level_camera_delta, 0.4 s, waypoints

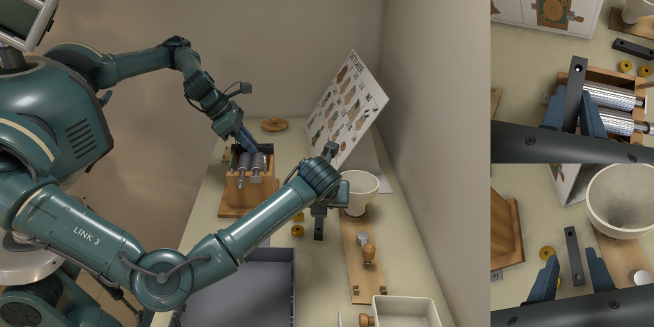R 126 533 683, 14 76 64, 98 -1 -20, 36. L -18 485 873, 56 82 -5, -11 1 -99, 19. Base. Camera 618, -4 52 85, 100 8 0

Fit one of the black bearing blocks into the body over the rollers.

R500500500 L500502500500500500515 B500500500
